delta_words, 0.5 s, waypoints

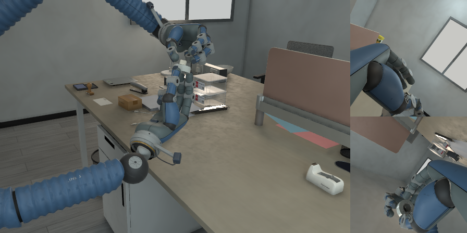R 21 239 927, 16 -91 38, 38 41 83, 46, tips 26 39 198, 42 110 200, 11 111 200, -18 64 105. L 33 177 961, -17 34 -92, -95 19 24, 31, tips 27 -47 198, 42 -103 200, 11 -103 199, -18 -65 106. Camera 625, 1 37 93, 100 -2 0

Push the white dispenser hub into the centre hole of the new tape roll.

R right 0 tipaway 0 close 2t500502500i500498500m500501499r500500500 L left 2 down 4 near 2 tipaway 0 close 4t499499500i500502500m500502500r500500502
